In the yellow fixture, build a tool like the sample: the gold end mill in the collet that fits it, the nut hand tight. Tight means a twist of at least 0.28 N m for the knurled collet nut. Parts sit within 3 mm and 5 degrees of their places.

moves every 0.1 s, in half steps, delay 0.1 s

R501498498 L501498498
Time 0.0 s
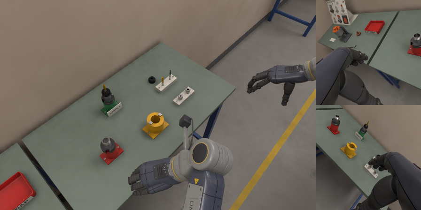C555 R594648367487599495410490542096t515488623i521606624m504606625r487607622l472604602e672660369 L498657303495599514599502515096t515512623i521394624m504394625r487393622l472396602e505626227

R501494498 L501494498
R502482497e500484500 L501482498e500484503
R502468497e501470498 L502468497e499468502
R502456497e500458500 L502454497e499456502
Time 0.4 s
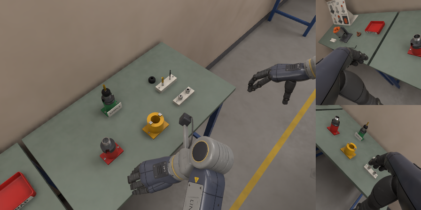C555 R594645367487599495410491542096t515488623i521606624m504606625r487607622l472604602e672658369 L498654303495599514599502515096t515512623i521394624m504394625r487393622l472396602e505624227

R502448497e496450502 L502446497e500454503
R503446500e495450504 L501446498e499454504
R501456498e497458500 L503456500e500458503
R501460498e500462500 L503462500e500462503
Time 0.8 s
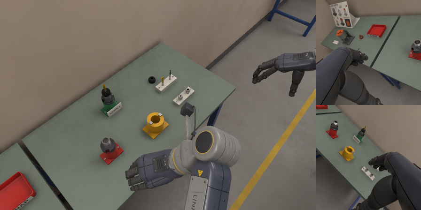C555 R594634367487599495410491542096t515488623i521606624m504606625r487607622l472604602e671647369 L498643303495599514599502515096t515512623i521394624m504394625r487393622l472396602e505614228

R501462498e500462500 L501462498e499462502
R503460500e500462500 L502460497e499460502
R504464498e501466498 L502464497e499462502
R502474497e502476497 L502476497e499470502
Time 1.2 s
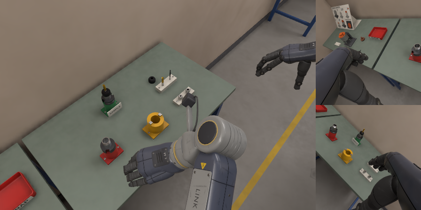C555 R594625367487599495410491542096t515488623i521606624m504606625r487607622l472604602e672638369 L498634303495599514599502515096t515512623i521394624m504394625r487393622l472396602e505605228

L501490498
hold
hold
hold
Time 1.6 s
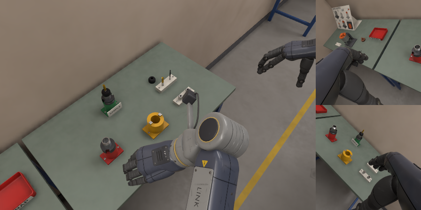C555 R594623367487599495410491542096t515488623i521606624m504606625r487607622l472604602e672635369 L498633303496599514599502515096t515512623i521394624m504394625r487393622l472396602e505601227

hold
hold
Le496526512
Le494544518
Le497534515
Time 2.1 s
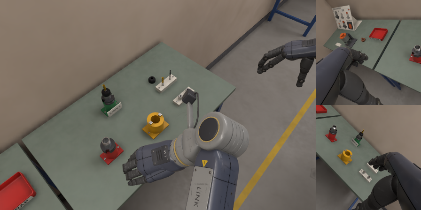C555 R594623367487599495410491542096t515488623i521606624m504606625r487607622l472604602e672635369 L498632303496599514599502515096t515512623i521394624m504394625r487393622l472396602e505606229

hold
hold
hold
hold
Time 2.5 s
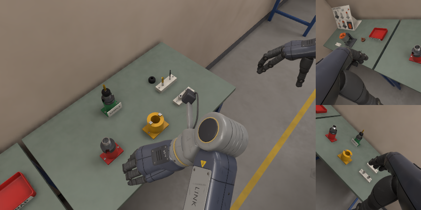C555 R594623367487599495410491542096t515488623i521606624m504606625r487607622l472604602e672635369 L498632303496599514599502515096t515512623i521394624m504394625r487393622l472396602e505608230

B502500500
B507500501
B514501503
R498502503 B521502505
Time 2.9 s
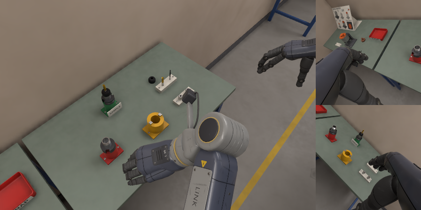C555 R593623367487599495410490542096t515488623i521606624m504606625r487607622l472604602e671635370 L498632304495599514599503515096t515512623i521394624m504394625r487393622l472396602e504608231

B528502506
B534502508
B540502509
B544503510
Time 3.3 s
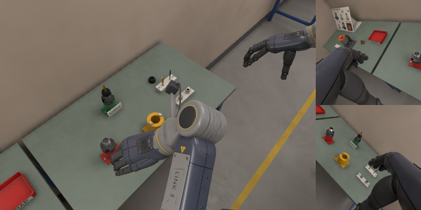C555 R582623376487599495409490540096t515488623i521606624m504606625r487607622l472604602e660635379 L488632310495599514598502517096t515512623i521394624m504394625r487393622l472396602e496608237

B548503510
B550503511
B552503511
B553503511
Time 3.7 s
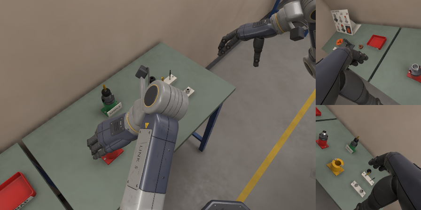C555 R564623390488599494408491537096t515488623i521606624m504606625r487607622l472604602e642635396 L472632321495599514598502520096t515512623i521394624m504394625r487393622l472396602e482608248

B552504511
B550504512
B548503511
B545502510
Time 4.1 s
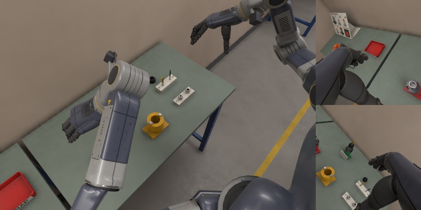C555 R543623404488599494406491534096t515488623i521606624m504606625r487607622l472604602e621635413 L453633333494599513597502524096t515512623i521394624m504394625r487393622l472396602e466608260

B540502509
B535502507
B529502506
B522502505
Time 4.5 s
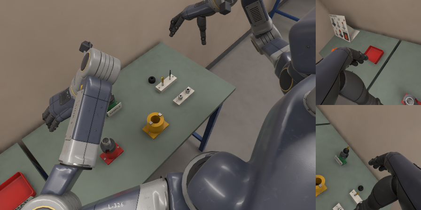C555 R526623415488599493406491532096t515488623i521606624m504606625r487607622l472604602e604635426 L438633341494599513596502527096t515512623i521394624m504394625r487393622l472396602e454608268

B515501504
B508500502
hold
hold
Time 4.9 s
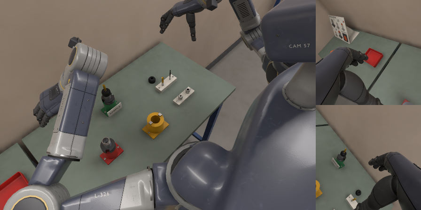C555 R519623419488599493405491530096t515488623i521606624m504606625r487607622l472604602e597635431 L432633344494599513596502528096t515512623i521394624m504394625r487393622l472396602e449607272

hold
hold
hold
hold
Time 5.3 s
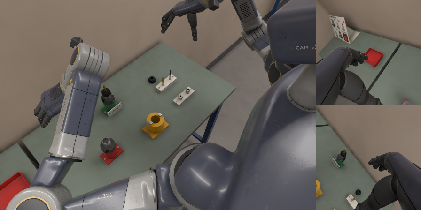C555 R521623419488599494405490530096t515488623i521606624m504606625r487607622l472604602e597635431 L433632344494599513596503528096t515512623i521394624m504394625r487393622l472396602e449607272

Lr500502500
Li501500500m501500500r500520501l501508504
Li502500500r501551487l503537506
Li502500500m502500500r502562458l507561486
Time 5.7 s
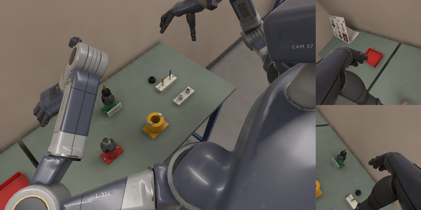C555 R520623419488599493405491530096t515488623i521606624m504606625r487607622l472604602e597635431 L433632344494599513596502528096t515512623i521394624m504394625r487399622l472397603e449608272

Lr502542447l506553460
Lr502515463l505526456
Lr501501486l501504474
Ll500500492
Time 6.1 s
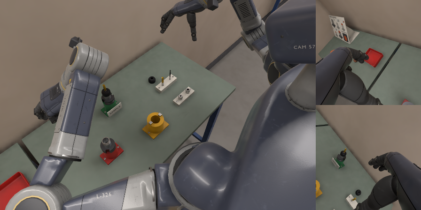C555 R520623419488599493405491530096t515488623i521606624m504606625r487607622l472604602e597635431 L433632344494599513596502528096t515512623i523394624m506394625r490460572l479462571e449608272

L503498497r500500498l500500498
Ri499500500m500493500r500499500 Lr500500498l500500498
Ri497500500m500467494r500480501l501492504 Lr500500498
Ri495500500m501445473r501448487l503463506 Lr500500498l500500498
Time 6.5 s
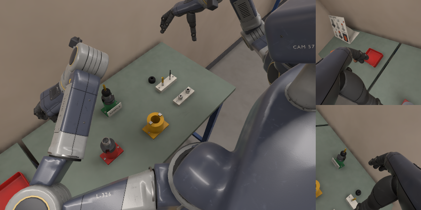C555 R520623419488599493405491530096t515488623i521606624m504605625r487606622l472604602e597635431 L433632344494599513596502528096t515512623i523394624m506394625r490460568l479461563e449608272

Ri495500500m502449457r502438457l507439486 Ll500500498
Rm502472461r502459447l506447460
Rm501492478r502486461l505474456
Rm500498492r501498487l501496474 Ll500500499
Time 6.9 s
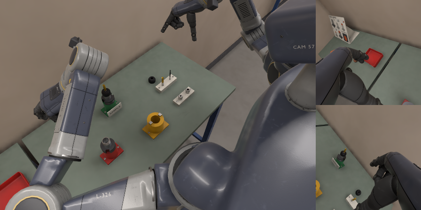C555 R520623419488599493405491530072t515488623i515605624m506545585r489541583l478543589e597635431 L433632344494599513596502528096t515512623i523394624m506394625r490460567l479461560e449608272

Rm500500495r500500498l500500492
Rr500500498l500500498
Rr500500498l500500498
Rr500500498
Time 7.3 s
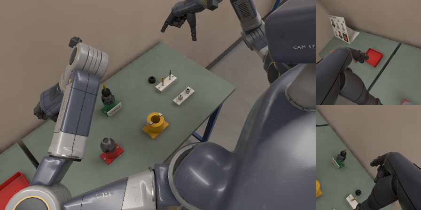C555 R520623419488599493405491530072t515488623i515605624m506544575r490540568l479539563e597635431 L433632344494599513596502528096t515512623i523394624m506394625r490460566l478461560e449608272

Rr500500498l500500498
Rl500500498
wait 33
R501500499499500501500
R500502500499502504500
R499504504496504507500
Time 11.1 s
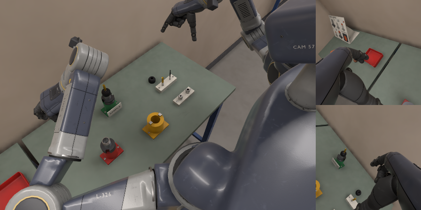C555 R520623419488599493405490530072t515488623i515605624m506544575r490540566l478539560e597636431 L433632344494599513596502528096t515512623i523394624m506394625r490460566l478461560e449608272

R496508507495506509500e497530489
R496512510492508512500e491540483
R495514511490508513500e494546480
R492516514489512514500e497550477
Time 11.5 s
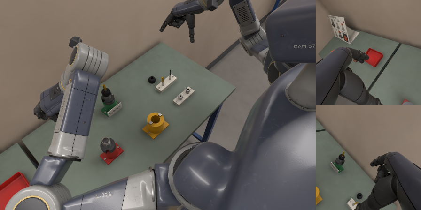C555 R518625421481598489408485535072t515488623i515605624m506544575r490540566l478539560e597642428 L433632344494599513596502528096t515512623i523394624m506394625r490460566l478461560e449607272

R493520519486514517500e498556470
R495524520486516520500e500562462
R498528523486520520500e499564455
R502532524485522519500e497564451
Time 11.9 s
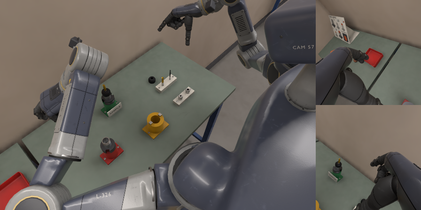C555 R516630425467593482414478546072t515488623i515605624m506544575r490540566l478539560e597654422 L433632344494599513596502528096t515512623i523394624m506394625r490460566l478461560e449608272

R505538527483524517500e497566442
R508544530483526517500e497564434
R512550528482528516500e498562426
R518556528482530516500e498558421
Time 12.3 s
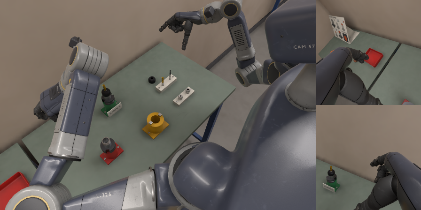C555 R516638431451584479428474564072t515488623i515605624m506544575r490540566l478539560e596669409 L433632344494599513596502528096t515512623i523394624m506394625r490460566l478461560e449607272

R525560526482532513500e499554417
R529566525483534509500e498546412
R533570520483534506500e499538408
R537574516483534506500e499532405
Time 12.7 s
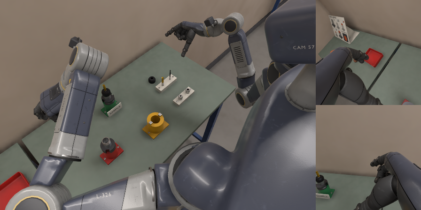C555 R520651438437576481449478583072t515488623i515605624m506544575r490540566l478539560e596681390 L433632344494599513596502528096t515512623i523394624m506394625r490460566l478461560e449608272

R543578513483536503500e499526405
R545580507484536499500e501518407
R551578502486534498500
R554578496487534496500
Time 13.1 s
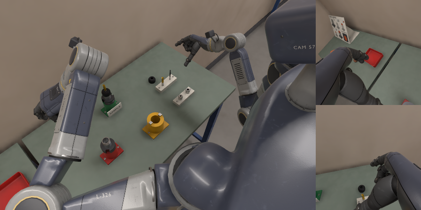C555 R529669441431572490474489596072t515488623i515605624m506544575r490540566l478539560e596687368 L433632344494599513596502528096t515512623i523394624m506394625r490460566l478461560e449607272

R556576493489532495500
R556570490491530492500
R556564487493528490500e513490435
R555558486494526489500e517488442
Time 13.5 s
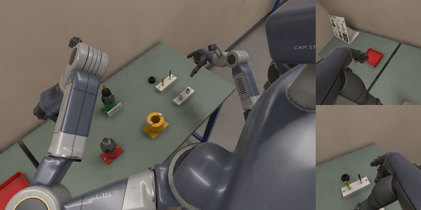C555 R541686440433574500498498600072t515488623i515605624m506544575r490540566l478539560e598687349 L433632344494599513596502528096t515512623i523394624m506394625r490460566l478461560e449607272

R552550486497522489500e517488450
R549540486497518489500e515486459
R544532486498514490500e513488466
R535526489500510492500e511490471
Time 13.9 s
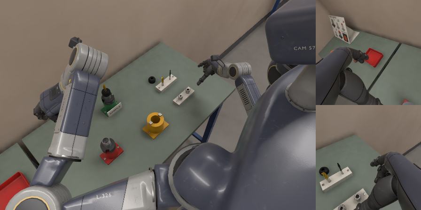C555 R552697438440580508515501599072t515488623i515605624m506544575r490540566l478539560e601684337 L433632344494599513596502528096t515512623i523394624m506394625r490460566l478461560e449607272

R527518492500508494500e509492481
R518510495501506496500
R508504497
R504500498
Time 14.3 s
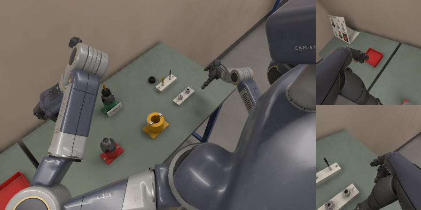C555 R558702436445583512522500598072t515488623i515605624m506544575r490540566l478539560e604682331 L433632344494599513596502528096t515512623i523394624m506394625r490460566l478461560e449607272

hold
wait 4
R504500498
hold
hold
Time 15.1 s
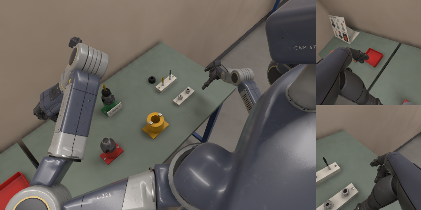C555 R559702436445583512522500598072t515488623i515605624m506544575r490540566l478539560e604681331 L433632344494599513596502528096t515512623i523394624m506394625r490460566l478461560e449608272

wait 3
L504500501
L507500507503504500500
L510502515506508500500e499516507
L512504522508510497500e498528514
L516506529511512497500e498540514
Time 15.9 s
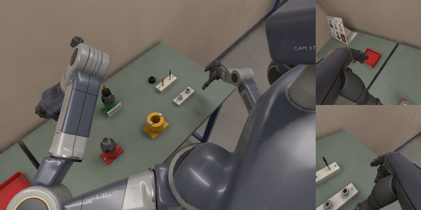C555 R559702436445583512522500598072t515488623i515605624m506544575r490540566l478539560e604682331 L434633346495599516597501524096t515512623i523394624m506394625r490460566l478461560e449611273

L519508535514514497500e499544518
L524508539517516497500e500550517
L528506543520518497500e503558523
L529506545523520497500e508566524
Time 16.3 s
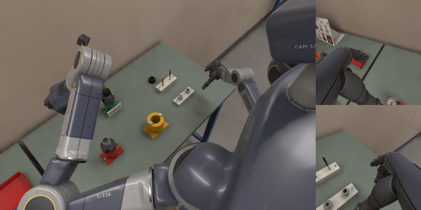C555 R559702436445583512522500598072t515488623i515605624m506544575r490540566l478539560e604681331 L438635354500597526599497514096t515512623i523394624m506394625r490460566l478461560e448619276

L531506546523520497500e512572528
L531504546525518497500e518576531
L531504543527516495500e525582529
L529504539528514496500e533584532
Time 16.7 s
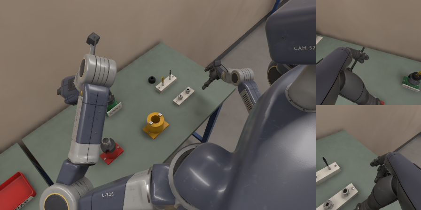C555 R559702436445583513522500598072t515488623i515605624m506544575r490540566l478539560e604682331 L444636365507590542600493498096t515512623i523394624m506394625r490460566l478461560e451634283

L528504535528512496500e542586532
L523506528530510495500e552584530
L520508519528506496500e560584524
L514514511525502497500e566582521
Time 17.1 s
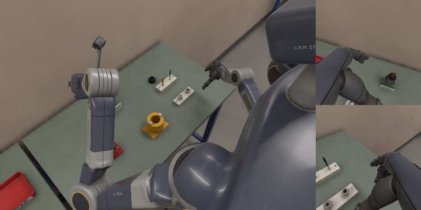C555 R559702436445583513522500598072t515488623i515605624m506544575r490540566l478539560e604681331 L450637374516577561599490486096t515512623i523394624m506394625r490460566l478461560e464658290

L510520504523498497500e574578518
R501498499 L504526496520494497500e580572512
L500532486517490497500e585566506
L497542477511488497500e588560501
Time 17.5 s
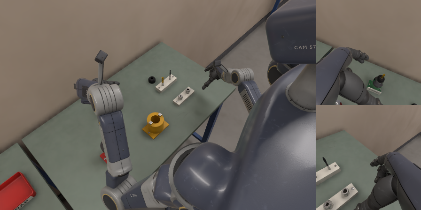C555 R559702436445583512522500598072t515488623i515605624m506544575r490540566l478539560e604681331 L452640376517567572599490486096t515512623i523394624m506394625r490460566l478461560e476670293

L495548470507486498500e590552495
L496554463503484500500e590544489
L498558456497484500500e590536484
L497560451494484500500e586526480
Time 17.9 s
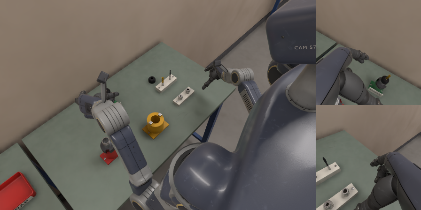C555 R559702436445583512522500598072t515488623i515605624m506544575r490540566l478539560e604682331 L450651370510562578599490496096t515512623i523394624m506394625r490460566l478461560e496682292

L499562446490484502500e581520475
L501562441487484502500e577514474
L503558439484486502500e571508471
L506554439483488503500e564504470
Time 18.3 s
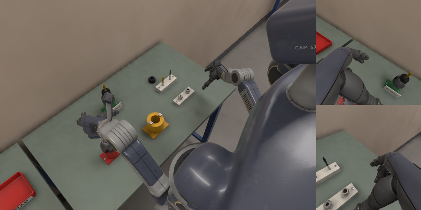C555 R559702436445583512522500598072t515488623i515605624m506544575r490540566l478539560e604681331 L449665358500567574599491509096t515512623i523394624m506394625r490460566l478461560e515687287

L506548439482490505500e557500472
L507542443482490505500
L507534449483492503500
L506528453484494502500
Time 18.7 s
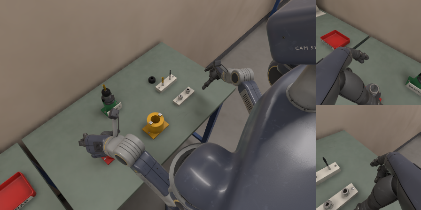C555 R559702436445583512522500598072t515488623i515605624m506544575r490540566l478539560e604682331 L450677344492577564598495518096t515512623i523394624m506394625r490460566l478461560e529687280

L506524459487496502500
L506518467489496503500
L505510477492498503500
L504504487494500500500e504498490
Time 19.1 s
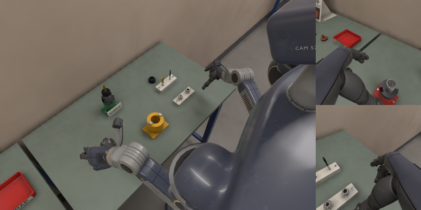C555 R559702436445583512522500598072t515488623i515605624m506544575r490540566l478539560e604682331 L451683335488583555598499522096t515512623i523394624m506394625r490460566l478461560e536686276

L501502493e497500492
hold
hold
hold
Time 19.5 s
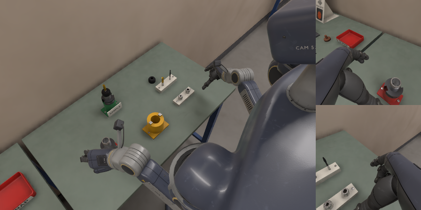C555 R559702436445583512522500598072t515488623i515605624m506544575r490540566l478539560e604681331 L451683333488584553598500522096t515512623i523394624m506394625r490460566l478461560e536686275

hold
hold
L503498497
hold
L503498497
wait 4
R494510500t500507502i500487502 L500508503t500495501i500508501m500505500
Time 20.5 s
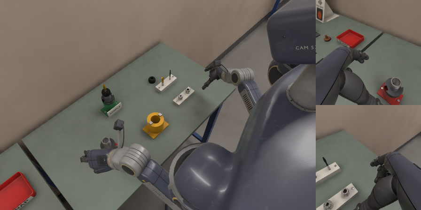C555 R559702436445583512522500598072t515488623i515605624m506544575r490540566l478539560e604681331 L451683333488584553598500522096t515512623i523394624m506394625r490460566l478461560e536686275

R487522502t500512502i500483502 L500516508501498501500
R477534503t500511501i500485501 L499526516t500495501i501507501m500505500
R470544505499500501500t500511500i500489500 L496534521t500494500m500505500
R468550505t500509500i500489500 L496538524t500498500i500501500m500501500
